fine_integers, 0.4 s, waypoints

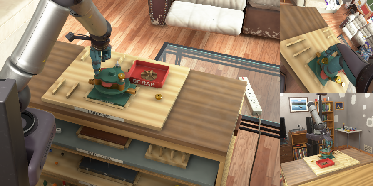R 494 -176 136, -10 -2 -99, 98 16 -10, 30, tips 15 24 124, 23 70 125, 7 70 126, -10 40 66, -21 39 60. Camera -941 -430 1107, 80 5 -60, 9 -100 3
49421,-17599,13610,-19852,-23460,1169,3017,1513,2446,12421,2325,6958,12548,660,6967,12565,-955,3995,6598,-2091,3942,5950

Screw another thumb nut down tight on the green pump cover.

49410,-17856,13731,-4889,-30782,1399,3005,1507,2526,12402,2323,6965,12546,662,6960,12568,-959,3986,6589,-2069,3945,5963
